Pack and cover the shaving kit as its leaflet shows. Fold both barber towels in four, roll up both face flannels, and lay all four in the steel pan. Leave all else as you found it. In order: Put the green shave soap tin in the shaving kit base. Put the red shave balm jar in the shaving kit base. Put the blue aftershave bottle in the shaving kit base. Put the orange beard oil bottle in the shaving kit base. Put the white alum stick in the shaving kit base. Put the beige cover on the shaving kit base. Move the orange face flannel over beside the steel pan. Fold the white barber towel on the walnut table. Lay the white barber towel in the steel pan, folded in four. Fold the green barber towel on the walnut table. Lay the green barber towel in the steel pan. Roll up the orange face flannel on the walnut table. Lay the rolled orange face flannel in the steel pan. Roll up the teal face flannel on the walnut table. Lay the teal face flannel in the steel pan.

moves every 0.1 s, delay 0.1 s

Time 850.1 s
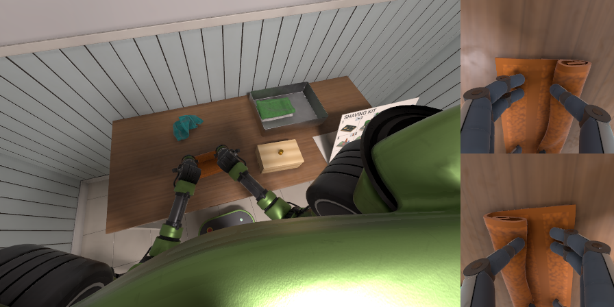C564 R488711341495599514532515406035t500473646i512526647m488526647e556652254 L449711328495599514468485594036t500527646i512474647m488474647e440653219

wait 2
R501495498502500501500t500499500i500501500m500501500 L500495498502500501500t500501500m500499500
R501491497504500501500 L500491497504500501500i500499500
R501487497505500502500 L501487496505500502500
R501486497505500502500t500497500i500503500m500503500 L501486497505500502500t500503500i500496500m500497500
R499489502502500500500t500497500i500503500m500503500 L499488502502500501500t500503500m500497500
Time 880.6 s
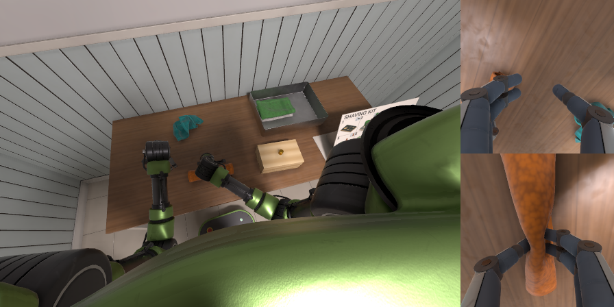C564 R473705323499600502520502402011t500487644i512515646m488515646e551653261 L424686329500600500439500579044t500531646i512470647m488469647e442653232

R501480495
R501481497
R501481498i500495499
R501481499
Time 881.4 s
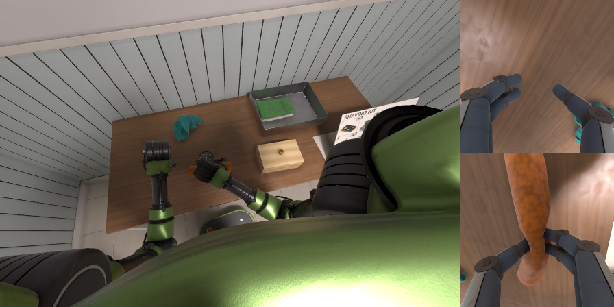C564 R473694322499600505520505402010t500487644i512515646m488515646e552653260 L424686329500600500439500579044t500531646i512470647m488469647e442653232

hold
hold
hold
hold
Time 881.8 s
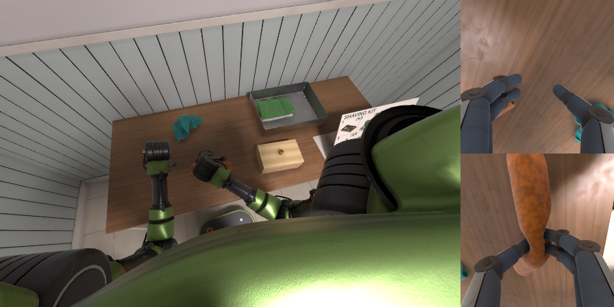C564 R473692322499600505520505402010t500487644i512514646m488515646e551653261 L424686329500600500439500579044t500531646i512470647m488469647e442653232

hold
hold
hold
hold
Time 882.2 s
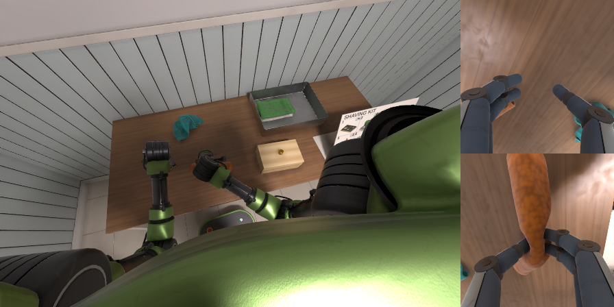C564 R473692322499600505520505402010t500487644i512514646m488515646e551653261 L424686329500600500439500579044t500531646i512470647m488469647e442653232

hold
R501498500500501500500
R503495502500502500500
R506488506500505500500
R509480511500508500500
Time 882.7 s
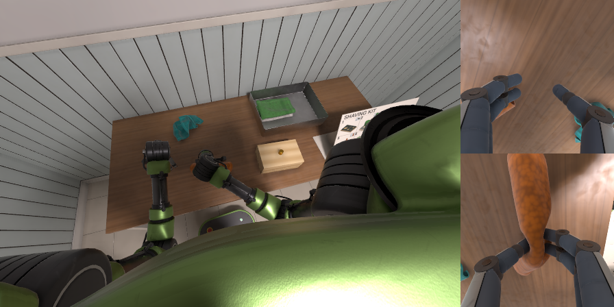C564 R473692322499600505519505402010t500487644i512514646m488515646e551653261 L424686329500600500439500579044t500531646i512470647m488469647e442653232

R513473516500511500500
R516468520500513500500
R520467524500515500500
R523469526501516500500
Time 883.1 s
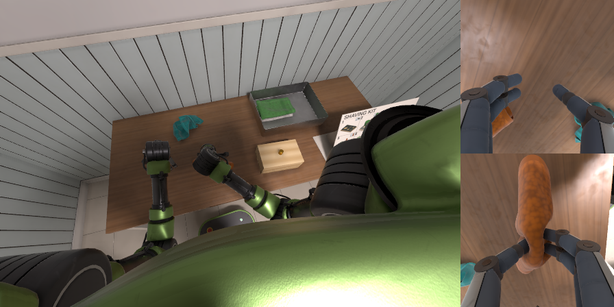C564 R477684327499600505507505400010t500487644i512514646m488515646e548653263 L424686329500600500439500579044t500531646i512470647m488469647e442653232

R527475530501518499500
R530481532500519499500
R532486534500519499500
R533488535500519500500
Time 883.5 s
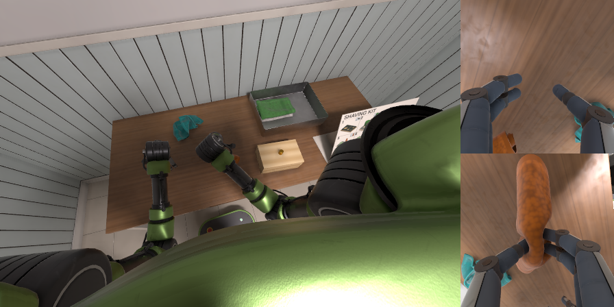C564 R484676335500600505491505401010t500487644i512514646m488515646e545653265 L424686329500600500439500579044t500531646i512470647m488469647e442653232

R534490535500520500500
R534490535501520500500
R534490535501520499500
R533490534501519499500
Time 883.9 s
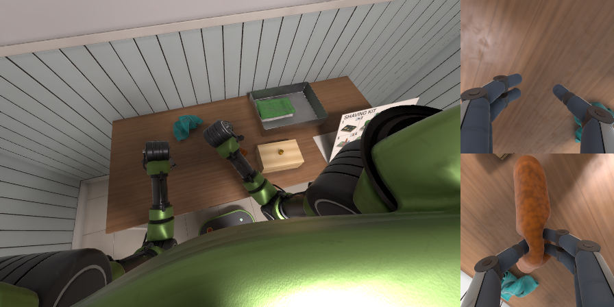C564 R494673347501600505470505405010t500487644i512514646m488515646e542653269 L424686329500600500439500579044t500531646i512470647m488469647e442653232

R530491531500518499500
R526492527500515499500
R519494520500511500500
R513495513501507500500
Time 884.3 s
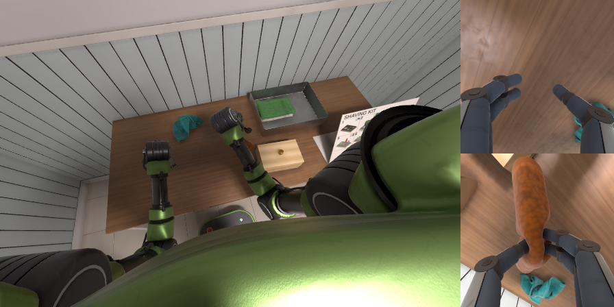C564 R504671357502600504452505412010t500487644i512514646m488515646e539652275 L424686329500600500439500579044t500531646i512470647m488469647e442653232

hold
hold
hold
R501499500500501499500
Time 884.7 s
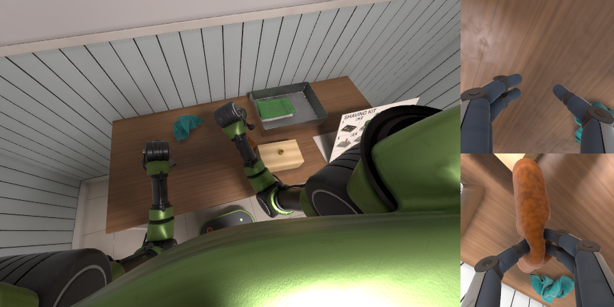C564 R507670360502600505447505415010t500488644i512514646m488515646e538652277 L424686329500600500439500579044t500531646i512470647m488469647e442653232

hold
hold
hold
B504500500
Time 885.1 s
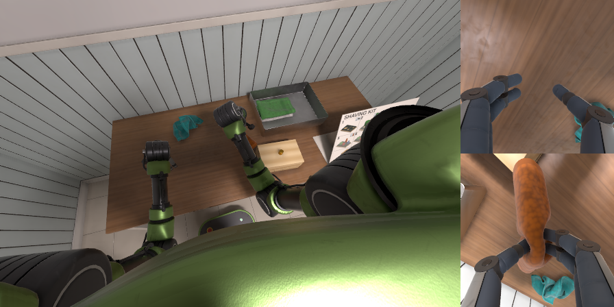C564 R507670360503600505446506416010t500488644i512514646m488515646e538652277 L424686329500600500439500579044t500531646i512470647m488469647e442653232

B515498500
B528497500
B539496500
B545496500
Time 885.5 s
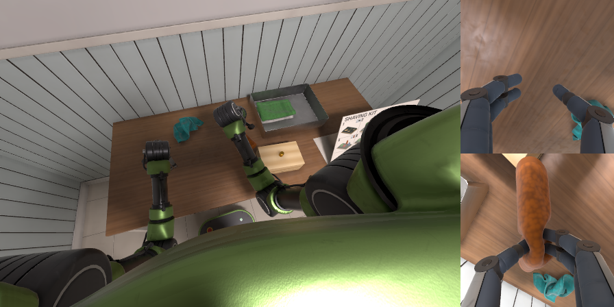C564 R507669362503600505446506416010t500488644i512514646m488515646e537652281 L424685330500600501439499579044t500531646i512470647m488469647e441653235

R499502504 B545495500
B540495500
B530497500
R502496492501500501500 B517499500
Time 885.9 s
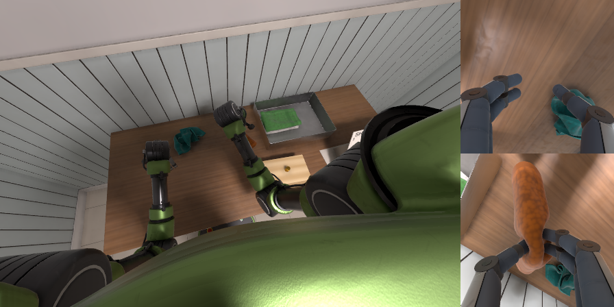C565 R508670360504600504446505416010t500488644i512514646m488515646e539652275 L424686328500600499439501579044t500531646i512470647m488469647e443653230

hold
hold
R500499498
hold
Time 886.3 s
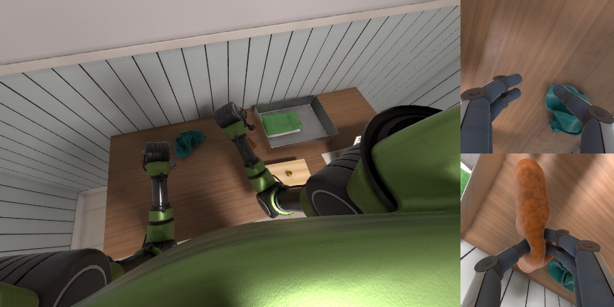C564 R508669359503600505446506416010t500488644i512514646m488515646e539652276 L424685328500600500439500579044t500531646i512470647m488469647e442653231

hold
hold
hold
hold
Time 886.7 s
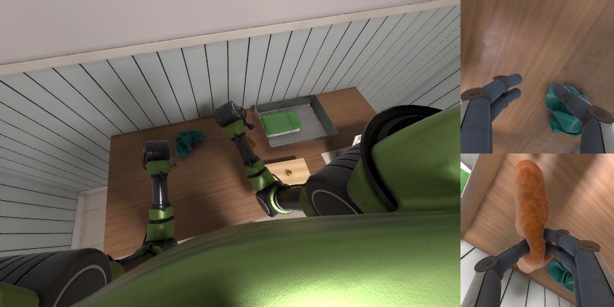C565 R507670360503600504446505416010t500488644i512514646m488515646e538652276 L424686329500600500439500579044t500531646i512470647m488469647e442653231

hold
hold
hold
hold
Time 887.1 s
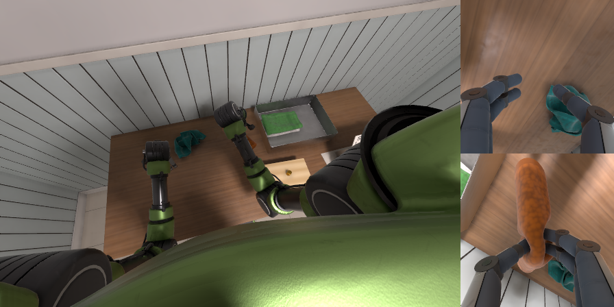C564 R507669360503600505446505416010t500488644i512514646m488515646e538652277 L424686329500600500439500579044t500531646i512470647m488469647e442653232

hold
hold
hold
hold
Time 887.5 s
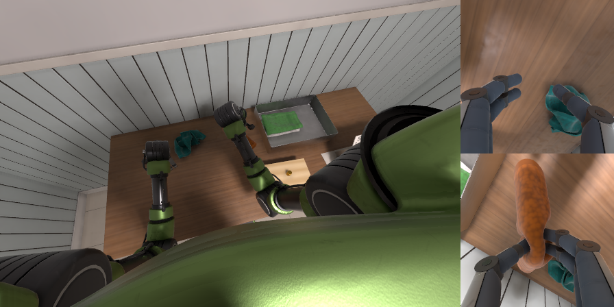C564 R507670360503600505446505416010t500488644i512514646m488515646e538652277 L424686329500600500439500579044t500531646i512470647m488469647e442653232

hold
hold
R503499500500501500500
R506499502500502500500
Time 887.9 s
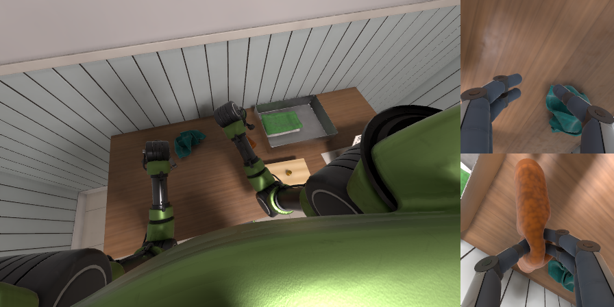C564 R507670360503600505446505416010t500488644i512514646m488515646e538652277 L424686329500600500439500579044t500531646i512470647m488469647e442653232

R515498506500505500500
R524497511500508500500
R534496516500511500500
R542495520500514500500
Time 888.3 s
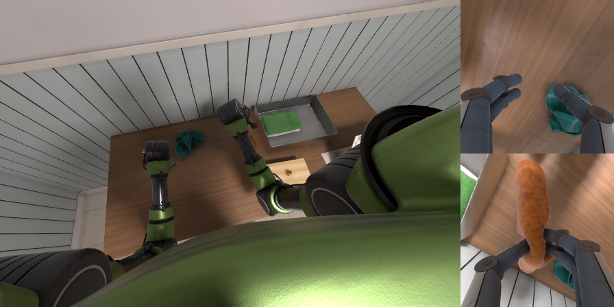C564 R513669364503600504441505420010t500488644i512514646m488515646e539652279 L424686329500600500439500579044t500531646i512470647m488469647e442653232

R547495522500515500500
R549494523500516499500
R550494523500516499500
R551494523500517499500
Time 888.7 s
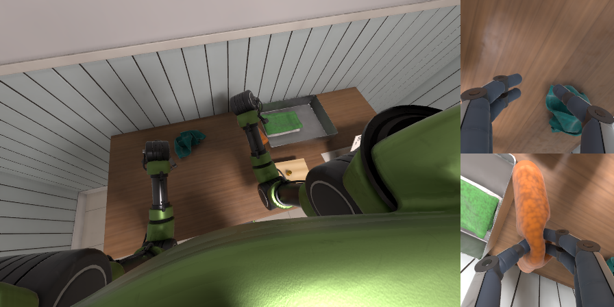C564 R528668371503600503428505431010t500488644i512514646m488515646e540651284 L424686329500600500439500579044t500531646i512470647m488469647e442653232

R551494523501516499500
R551495523501516499500
R551495522501514499500
R551496522500513499500
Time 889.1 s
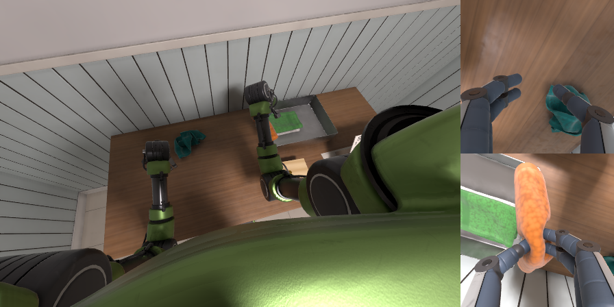C564 R544666378504600503417505444010t500488644i512514646m488515646e542649290 L424686329500600500439500579044t500531646i512470647m488469647e442653232

R552497521500511499500
R552498520501510499500
R552498519501509499500
R552499518501509499500
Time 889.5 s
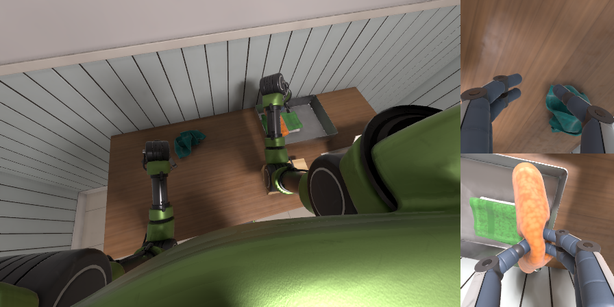C564 R558666384505600502412506453010t500488644i512514646m488515646e545647295 L424686329500600500439500579044t500531646i512470647m488469647e442653232

R553498519501509499500
R553498519501509499500
R553498519501509498500
R552498519501509498500
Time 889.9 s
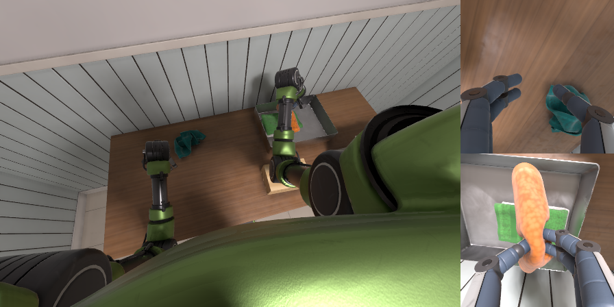C564 R577666391506600502408507463009t500488644i512514646m488515646e551644304 L424686329500600500439500579044t500531646i512470647m488469647e442653232

R552498518501509498500
R552498519501509499500
R552498518501509499500
R552499518501508498500
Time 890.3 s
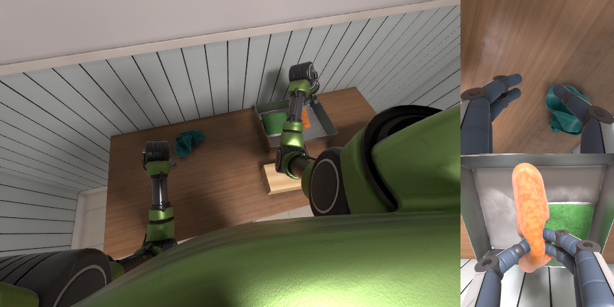C564 R593665397507600502404508472009t500488644i512514646m488515646e557639311 L424686329500600500439500579044t500531646i512470647m488469647e442653231

R552501516501506497500
R552503514501504496500
R552505512502503495500
R551505511502502494500
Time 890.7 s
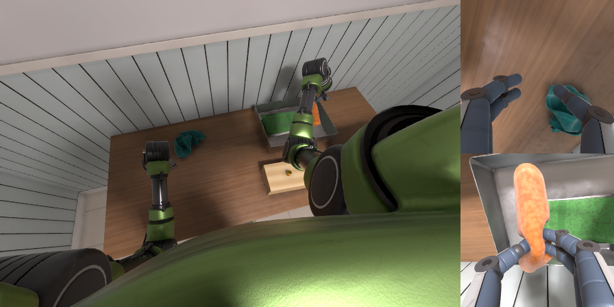C564 R610667403511599502403511477009t500488644i512514646m488515646e563634317 L424686328500600500439500579044t500531646i512470647m488469647e442653231

R547506510502501495500
R540505508502500495500
R530503506
R519501503501500497500
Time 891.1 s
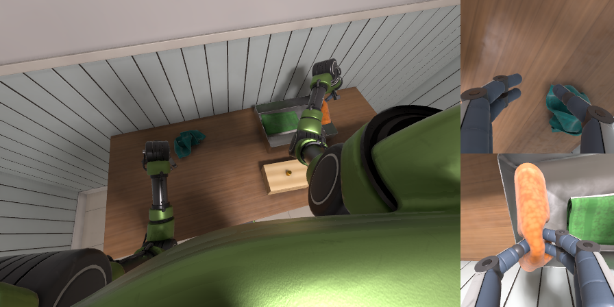C564 R622669406515599503404515478009t500488644i512514645m488514646e567631319 L424686328500600500439500579044t500531646i512470647m488469647e441653231

R510500501
hold
hold
hold
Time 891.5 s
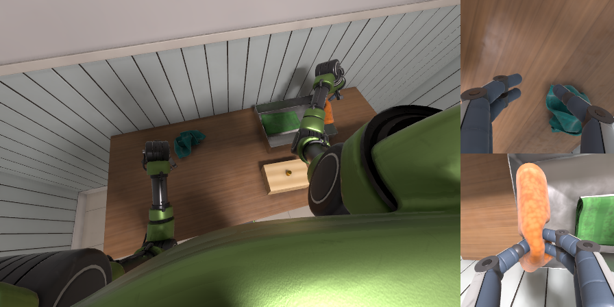C564 R626669406517599504404517478009t500488644i512514645m488514646e569630320 L424686328500600500439500579044t500531646i512470647m488469647e442653231

hold
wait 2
R498498498
R498497498
hold
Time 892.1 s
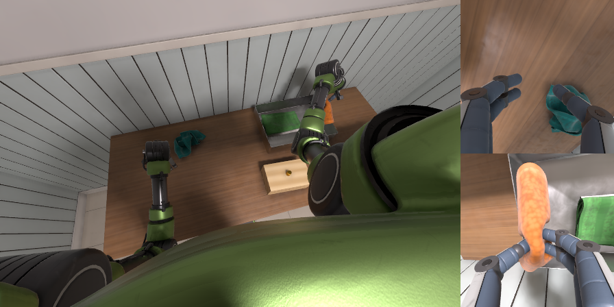C564 R626669406517598504404517478009t500488644i512514645m488514646e569630320 L424686328500600500439500579044t500531646i512470647m488469647e441653231

hold
hold
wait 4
R498500498
R496501498500500501500
